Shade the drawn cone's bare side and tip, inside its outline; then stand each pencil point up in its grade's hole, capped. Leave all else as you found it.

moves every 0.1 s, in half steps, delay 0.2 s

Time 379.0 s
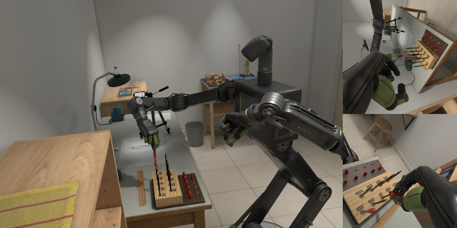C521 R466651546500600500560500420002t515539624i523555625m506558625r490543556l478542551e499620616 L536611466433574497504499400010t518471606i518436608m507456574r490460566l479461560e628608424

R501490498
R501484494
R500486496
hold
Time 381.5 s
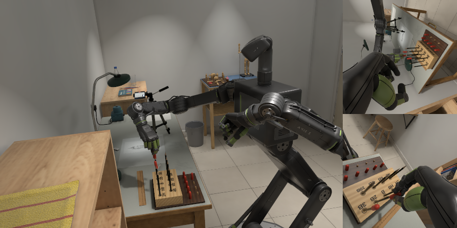C521 R465658547500600499560499420002t515539624i523555625m506558625r490543556l478542551e500624616 L536611466433574497504499400010t518471606i518436608m507456574r490460566l479461560e628609424

R501510503
R501510503
R501510503
R501510503
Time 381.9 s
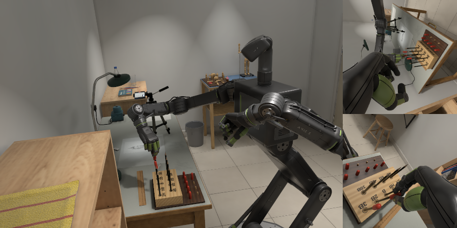C521 R465661547500600499560499420002t515539624i523555625m506558625r490543556l478542551e500625616 L536611466433574497504499400010t518471606i518436608m507456574r490460566l479461560e628609424

R501510503
R502508501
R502506501
R503504504
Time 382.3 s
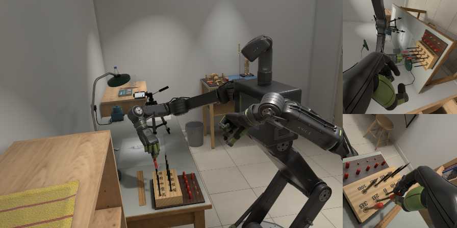C521 R465663547500600499560499420002t515539624i523555625m506558625r490543556l478542551e500626616 L536611466433574497504499400010t518471606i518436608m507456574r490460566l479461560e628609424

R503502504
R501502503
R501502503
R501498503
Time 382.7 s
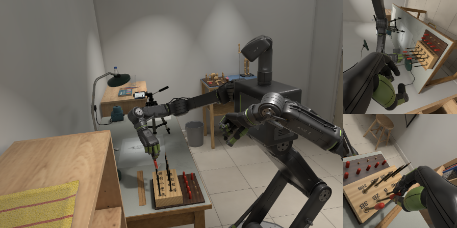C521 R465665547500600499560499420002t515539624i523555625m506558625r490543556l478542551e501627616 L536611466433574497504499400010t518471606i518436608m507456574r490460566l479461560e628609424

hold
hold
hold
hold
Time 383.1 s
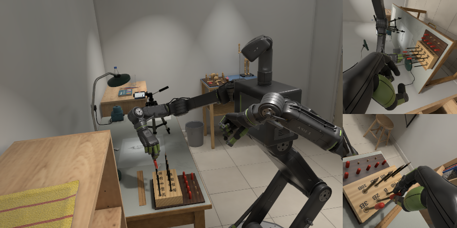C521 R465665547500600499560499420002t515539624i523555625m506558625r490543556l478542551e501627616 L536611466433574497504499400010t518471606i518436608m507456574r490460566l479461560e628609424

hold
hold
Rt500513495m500490495
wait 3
Rt500508497i499497499m500494497
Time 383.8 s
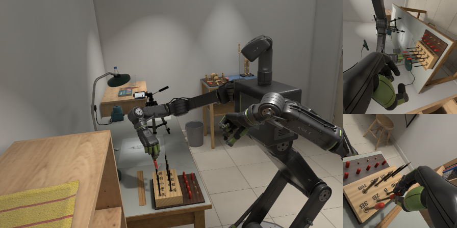C521 R465665547500600499560499420002t515539624i523555625m506558625r490543556l478542551e501627616 L536611466433574497504499400010t518471606i518436608m507456574r490460566l479461560e628609424

Rt500501500i500499500m500499500
Rt500498500i500502500m500502500
Rt500497500i500504500m500504500
Rt500492500i500508500m500508500r500499501l500499501
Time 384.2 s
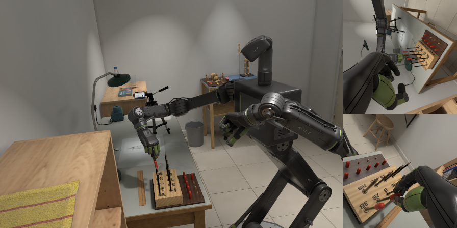C521 R465665547500600499560499420005t515537625i524556625m506559626r490543556l478542551e501627616 L536611466433574497504499400010t518471606i518436608m507456574r490460566l479461560e628609424

Rt500489500i500511500m500510500r500499502
Rt500492500i500507500m500505500r500498506l501498505
Rm500501500r500499504l501499503
Rm500498500r500499507l501499506
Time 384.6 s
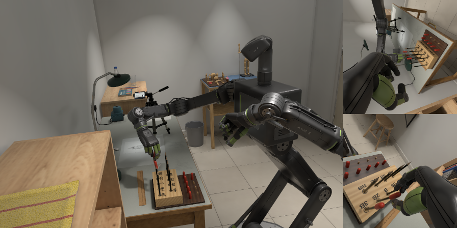C521 R465665547500600499560499420022t515529624i524565625m506568625r490542557l478541552e501627616 L536611466433574497504499400010t518471606i518436608m507456574r490460566l479461560e628609424

hold
R502494501r500499503l500499504
R502486501r500500502
R501476503t500501500
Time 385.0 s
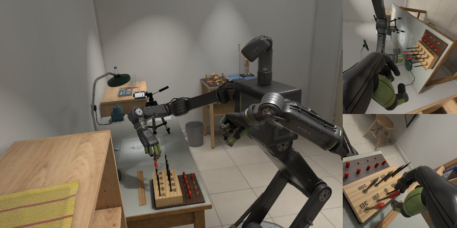C521 R465664547500600499560499420025t515527624i524567625m506566625r490541565l478539559e501627616 L536611466433574497504499400010t518471606i518436608m507456574r490460566l479461560e628609424

R501466503r500500501l501500500
R511462501500502500500
R529462496500504500500
R552468494501506498500
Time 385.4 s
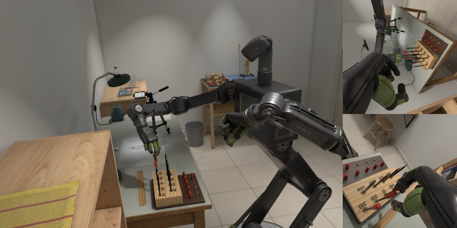C521 R465659547500600499560499420024t515527624i524567625m506566625r490540566l479539559e500625616 L536611466433574497504499400010t518471606i518436608m507456574r490460566l479461560e628609424

R580484494501506494500
R598508500500508491500
R599534512498512490500e528538562
R589558523497514492500
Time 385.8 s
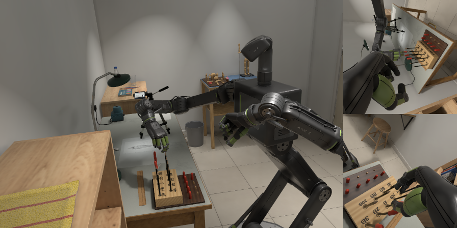C521 R481655545503600500556498417024t515528624i524567625m506566625r490540566l479539559e503628624 L536611466433574497504499400010t518471606i518436608m507456574r490460566l479461560e628609424

R577578528496516498500
R570588529498518504500
R566588534501518507500
R560580536503514508500
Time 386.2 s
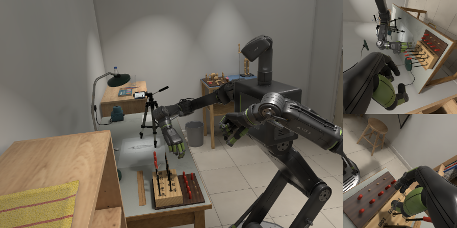C521 R499671550505600497545495411024t515528624i524567625m506566625r490540566l479539559e512637640 L536611466433574497504499400010t518471606i518436608m507456574r490460566l479461560e628608424

R551574533505510504500
R536564526505506503500
R519554516
R509538509
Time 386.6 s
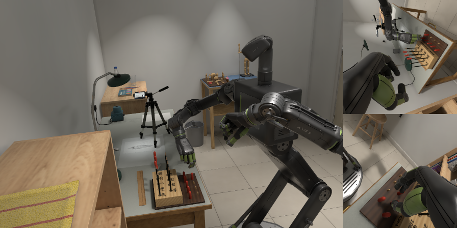C521 R509686556501600499538499407024t515528624i524567625m506566625r490540566l479539559e520641649 L536611466433574497504499400010t518471606i518436608m507456574r490460566l479461560e628608424

R503518504
hold
R502498501
hold
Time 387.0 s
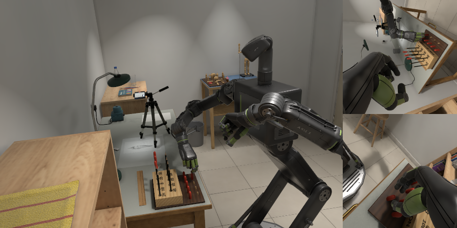C521 R511692558500600500537500407024t515528624i524567625m506566625r490540566l479539559e523643651 L536611466433574497504499400010t518471606i518436608m507456574r490460566l479461560e628608424

hold
R499510502499502502500
R499520502
R502524501
R500522500
R499518502
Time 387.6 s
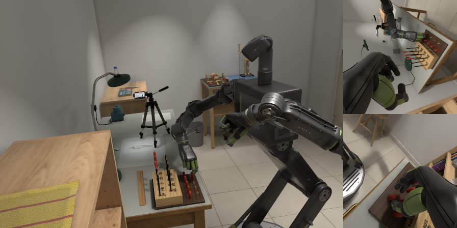C521 R511695558500600500536500407024t515528624i524567625m506566625r490540566l479539559e524644651 L536611466433574497504499400010t518471606i518436608m507456574r490460566l479461560e628608424

R501512503
hold
hold
Rt500505500i500496500m500495500
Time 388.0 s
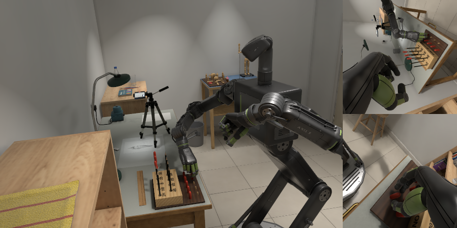C521 R511699558500600500536500407024t515528624i524567625m506566625r490540566l479539559e524646650 L536611466433574497504499400010t518471606i518436608m507456574r490460566l479461560e628608424

hold
Rt500505500i500496500m500495500
Rt500504500i500496500m500494500
Rt500504500i500496500m500495500
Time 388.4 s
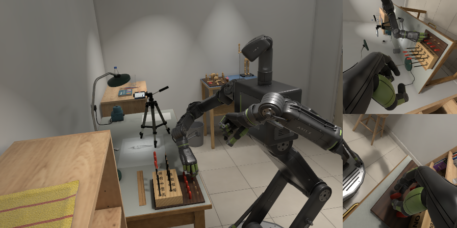C521 R511699558500600500536500407016t515532624i524563625m506562625r490540566l479539559e524646650 L536611466433574497504499400010t518471606i518436608m507456574r490460566l479461560e628608424

Rt500504500i500496500m500494500
Rt500505500i500496500m500497500
Rt500499500i500496500m500499499
Ri500496500m500500499
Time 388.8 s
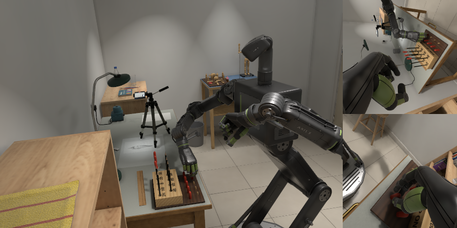C521 R511699558500600500536500407008t515535625i524559625m506557626r490540566l479539559e524646650 L536611466433574497504499400010t518471606i518436608m507456574r490460566l479461560e628608424

Ri500495500
Rt500502499i500498500m500499499
Rt501508498i499498499m500496499r500500499
Rt501513497i499497498m500494498r500500497l500500498
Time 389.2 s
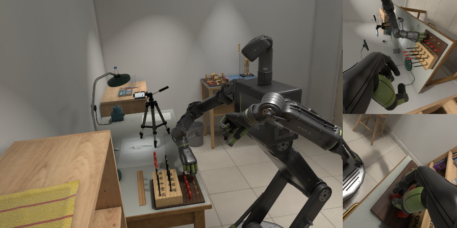C521 R511699558500600500536500407007t515534625i524554626m506557626r490540566l479539559e524646650 L536611466433574497504499400010t518471606i518436608m507456574r490460566l479461560e628608424

Rt501513497i499496498l501500497
Rt500511497i499495498m499494497r500500497
Rr500500497l501501497
hold
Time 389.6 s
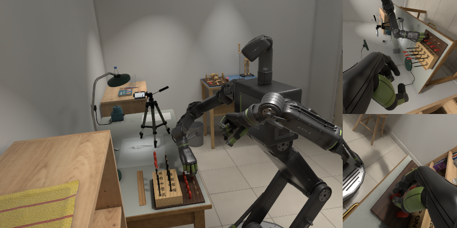C521 R511699558500600500536500407004t515537625i524555625m507557626r490540563l479539557e524646650 L536611466433574497504499400010t518471606i518436608m507456574r490460566l479461560e628608424

Rr500500497l500500498
Rr500501497l500500498
hold
R502492501r500501497l500501498
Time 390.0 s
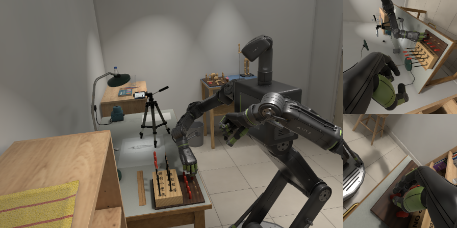C521 R511699558500600500536500407003t515537624i524555625m506556625r490540560l479539554e524646650 L536611466433574497504499400010t518471606i518436608m507456574r490460566l479461560e628608424

R502484501
R500476500
R500470500r500501499l500501499
R501462503
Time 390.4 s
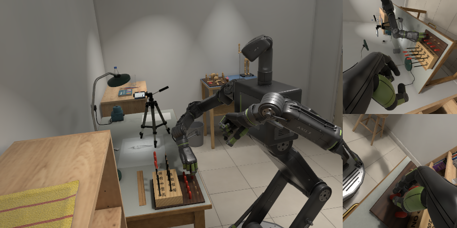C521 R511697557500600500536500407003t515537624i524555625m506556625r490541557l478540552e524645651 L536611466433574497504499400010t518471606i518436608m507456574r490460566l479461560e628608424

R500454500
R495438491e478478494
R486422478499500497500e467476480
R471412455497500496500
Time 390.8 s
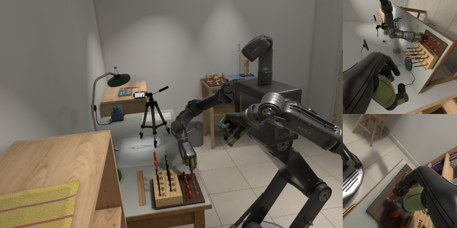C521 R510686557499600500536500407003t515537624i524555625m506556625r490542557l478541551e521641650 L536611466433574497504499400010t518471606i518436608m507456574r490460566l479461560e628609424

R456410434496500494500
R448412424497500492500
R442414421499500493500
R439416424503496495500t500510496r499501499l500501500
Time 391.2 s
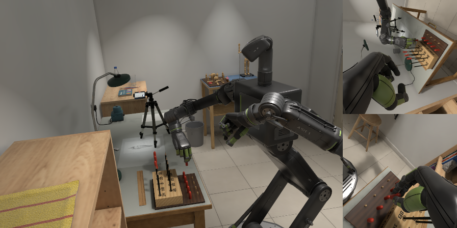C521 R501667544504600498537497407003t515537624i524555625m506556625r490542556l478541551e510637636 L536611466433574497504499400010t518471606i518436608m507456574r490460566l479461560e628609424

R436418425504494497500t500512496i498494498m500493496
R432434421502496501500t500513495m500492496
R426456418497498505500t501514495i498493497m500491496
R426472427496502509500
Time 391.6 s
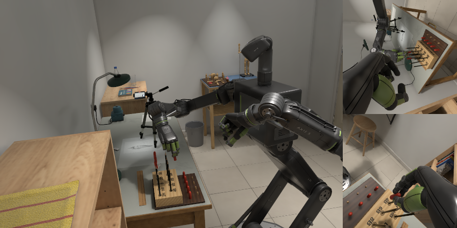C521 R487651526507600501540498408003t515538624i523554625m506556625r489543556l478542551e500627612 L536611466433574497504499400010t518471606i518436608m507456574r490460566l479461560e628609424

R429486444499506511500
R444506464500504509500
R465524481499504506500e503490470
R485522495
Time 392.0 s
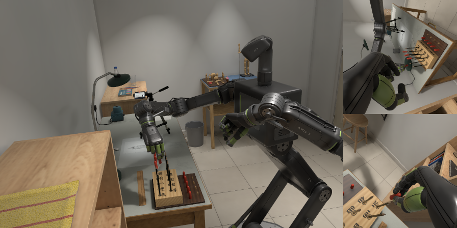C521 R474647513502600500538500408002t515538624i523554625m506556626r489543556l478542551e499621597 L536611466433574497504499400010t518471606i518436608m507456574r490460566l479461560e628609424

Rt500509497i499496498m500493496
R500500504
Ri499496499
R501500503
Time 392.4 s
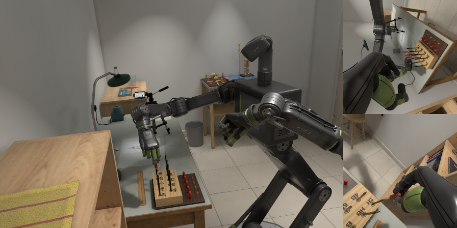C521 R470651512500600500537500407003t515537624i523554625m506556625r489543556l478542551e499619594 L536611466433574497504499400010t518471606i518436608m507456574r490460566l479461560e628608424

R503504504
R505506504
R504508506
R504510506
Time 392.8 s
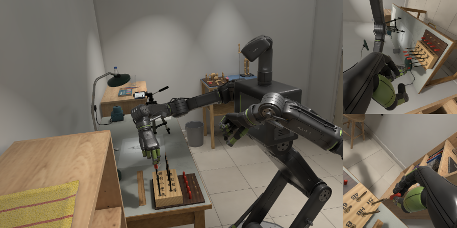C521 R470652512500600500537500407003t515537624i523554625m506556625r489543556l478542551e499620594 L536611466433574497504499400010t518471606i518436608m507456574r490460566l479461560e628608424

R505510504
R503508504
R502508505
R502508505
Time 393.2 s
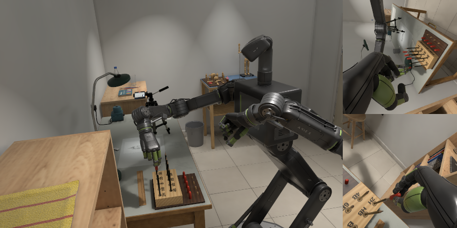C521 R471654512500600500537500407003t515537624i523554625m506556625r489543556l478542551e500622595 L536611466433574497504499400010t518471606i518436608m507456574r490460566l479461560e628608424

R501510503
R501510503
R501510503
R501508503
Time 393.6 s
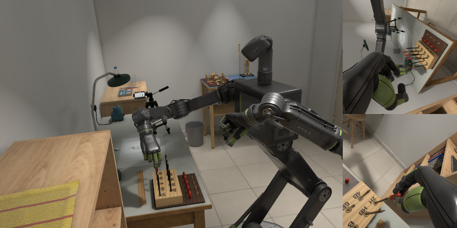C521 R471656512500600500537500407003t515537624i523554625m506556625r489543556l478542551e500623595 L536611466433574497504499400010t518471606i518436608m507456574r490460566l479461560e628608424

R501508503
R503510504
R503510504
R501510503
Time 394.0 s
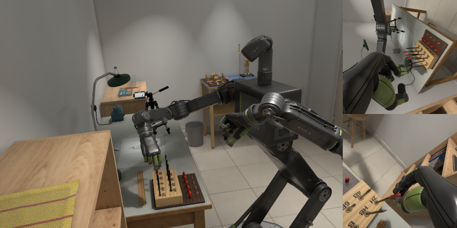C521 R471659513500600500537500407003t515537624i523554625m506556625r489543556l478542551e500625596 L536611466433574497504499400010t518471606i518436608m507456574r490460566l479461560e628608424

R501508503
R502508501
R502508501
R501510503
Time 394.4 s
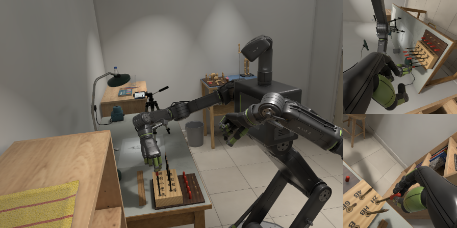C521 R471662512500600500537500407003t515537624i523554625m506556625r489543556l478542551e500626596 L536611466433574497504499400010t518471606i518436608m507456574r490460566l479461560e628608424

R503508504
R503506504
R501502503502500501500
R501502503
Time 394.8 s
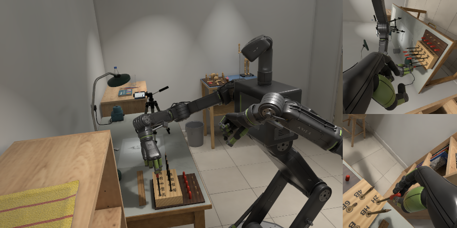C521 R471664512500600500537500407003t515537624i523554625m506556625r489543556l478542551e501627596 L536611466433574497504499400010t518471606i518436608m507456574r490460566l479461560e628608424

R501502503
R501504503
R501498503t500511496m499492496
hold
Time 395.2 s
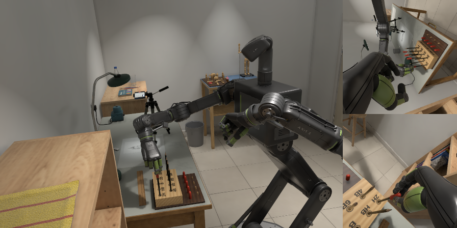C521 R471664512500600501537501407003t515537624i523554625m506556625r489543556l478542551e501627595 L536611466433574497504499400010t518471606i518436608m507456574r490460566l479461560e628608424

hold
hold
hold
hold
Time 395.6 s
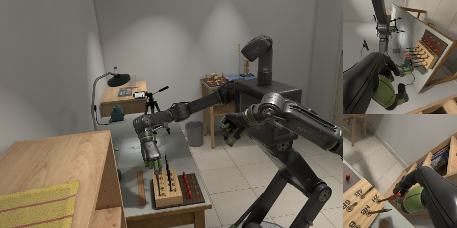C521 R471664512500600501537501407003t514537624i523554625m505556625r489543556l478542551e501627595 L536611466433574497504499400010t518471606i518436608m507456574r490460566l479461560e628608424

Rt500505498i500498499m500496498
Rt500499500i500499500m500499500
Rt500498500i500502500m500502500
Rt500496500i500505500m500505500
Rt500492500i501512500m500510500r500499502l500499501
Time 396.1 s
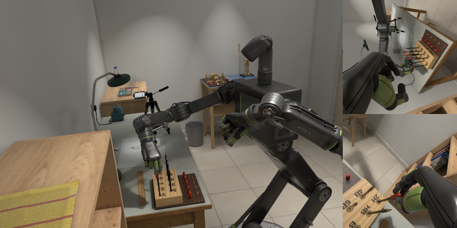C521 R471664512500600501537501407005t514536624i524555625m505556625r489543556l478542551e501627595 L536611466433574497504499400010t518471606i518436608m507456574r490460566l479461560e628608424

Rt501492500i500512500m500509500r501497503l501498505
Rt501495500i500507500m501505500r500499505l500499503
Rr500499503l501498505
R503492504i500499500r500500502l500500503
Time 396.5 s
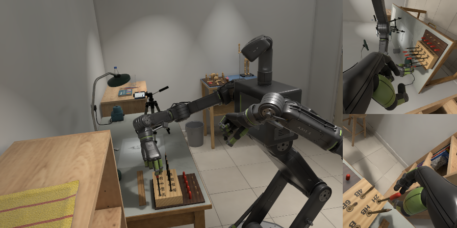C521 R471664512500600501537501407023t515528624i524566625m505566625r490541558l478541554e501627595 L536611466433574497504499400010t518471606i518436608m507456574r490460566l479461560e628608424

R503482504r500500502
R501472503r500500502l501500502
R501466503r500500502l501500501
R508458511498498499500r500500502l501500501
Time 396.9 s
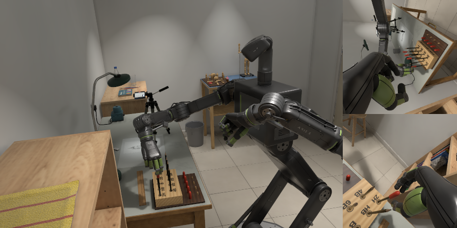C521 R471662513500600501537501407024t515527624i524566625m506567625r490541562l478540557e500626595 L536611466433574497504499400010t518471606i518436608m507456574r490460566l479461560e628608424

R524452529501494498500r500500502l500499501
R543458554501486498500r500500502
R564474580502478496500r500500502
R577502595503468495500
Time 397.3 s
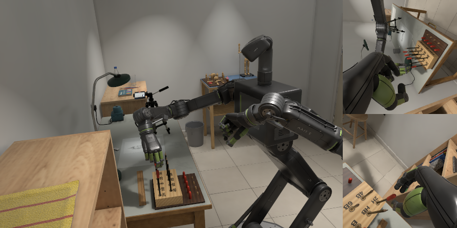C521 R474653516500600501540501408024t515527624i524566625m506567625r490541564l478539559e499624601 L536611466433574497504499400010t518471606i518436608m507456574r490460566l479461560e628608424

R576528596500460496500e514532582
R568554595498462495500
R554576590495470496500
R542590587496476498500
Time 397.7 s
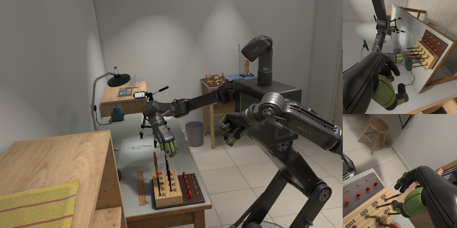C521 R489656536502600501561500421024t515527624i524566625m506567625r490541566l478539559e503631620 L536611466433574497504499400010t518471606i518436608m507456574r490460566l479461560e628609424

R533596583499480502500
R525594572501482503500
R518588560501484503500
R512578544501488503500
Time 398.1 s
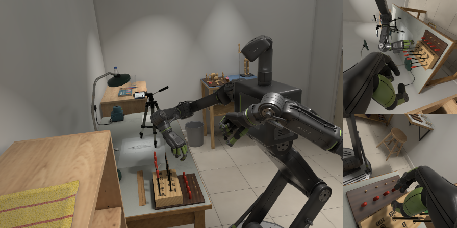C521 R498675554501600499574499432024t515527624i524566625m506567625r490541566l478539559e511640635 L536611466433574497504499400010t518471606i518436608m507456574r490460566l479461560e628609424

R508562526
R505540513500498500500
R504516506
R502502501
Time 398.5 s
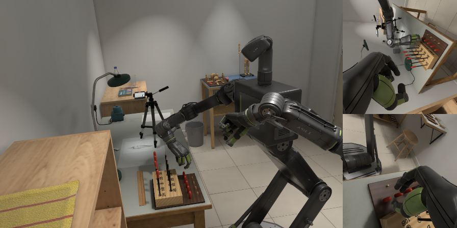C521 R500690561500600500578500438024t515527624i524566625m506567625r490541566l478539559e515644639 L536611466433574497504499400010t518471606i518436608m507456574r490460566l479461560e628609424

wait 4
R502498501
hold
hold
R499510502
R497520501
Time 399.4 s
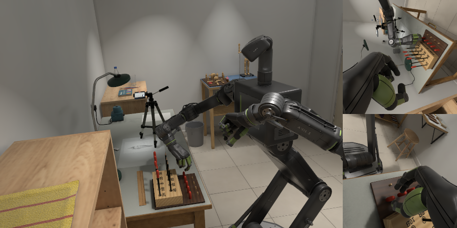C521 R500692562500600500579500438024t515527624i524566625m506567625r490541566l478539559e516645639 L536611466433574497504499400010t518471606i518436608m507456574r490460566l479461560e628609424

R499524502
R501524503
R501518503502500501500
R501510503
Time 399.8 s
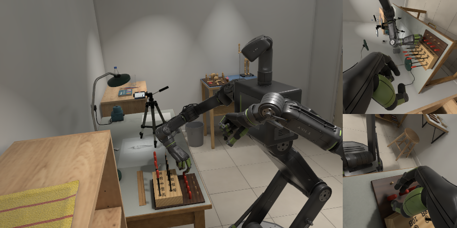C521 R500697562500600500579500438024t515527624i524566625m506567625r490541566l478539559e517646638 L536611466433574497504499400010t518471606i518436608m507456574r490460566l479461560e628609424

R499504502
hold
R502498501
Rt500504500i500496500m500495500
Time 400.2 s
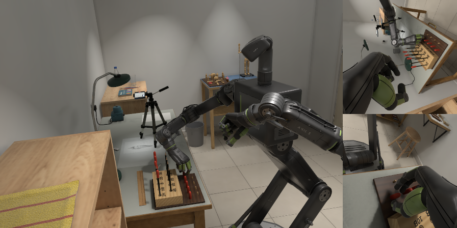C521 R500699562500600500579500438024t515527624i524566625m506567625r490541566l478539559e517647638 L536611466433574497504499400010t518471606i518436608m507456574r490460566l479461560e628609424

hold
Ri500496500m500495500
Rt500503500i500495500m500495500
Rm500495500
